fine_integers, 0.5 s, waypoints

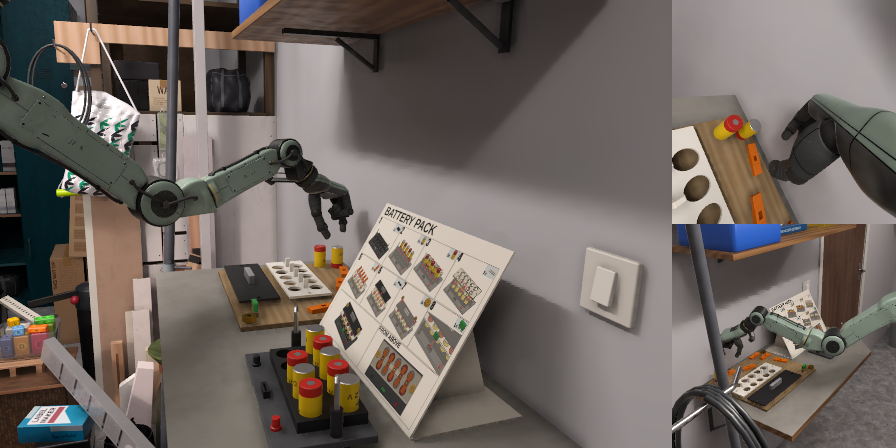R 818 -294 139, 7 -26 -96, 97 -21 13, 26, tips 20 25 148, 20 87 150, 8 52 89, -14 49 80. Base. Camera -422 -1006 453, 85 49 -20, 50 -87 2
81826,-29376,13942,22599,17998,-1543,2603,1992,2483,14840,1964,8749,14994,768,5243,8919,-1352,4865,7996,0,0,0

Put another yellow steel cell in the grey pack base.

88081,-26513,10979,21075,19369,-1398,2555,2001,2483,14841,1946,8700,14991,744,5195,8915,-1356,4900,7944,-1,3,0
